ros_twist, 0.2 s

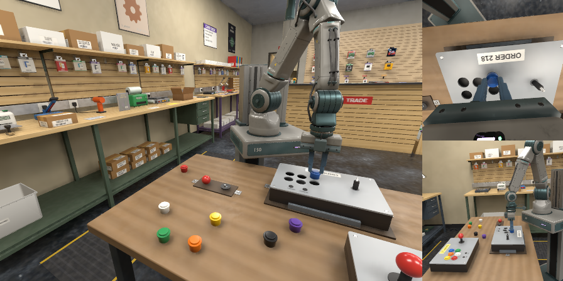R 393 58 95, 1 1 -100, 57 82 1, 23. Base. Camera 929 -352 391, -95 10 -31, 11 99 -2

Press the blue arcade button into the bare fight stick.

twist: {linear: {x: -0.004, y: -0.001, z: -0.052}, angular: {x: 0.00, y: 0.00, z: 0.00}}
gripper: {position: 0.000}
cmd_vel: {linear: {x: 0.000, y: 0.000}, angular: {z: 0.00}}
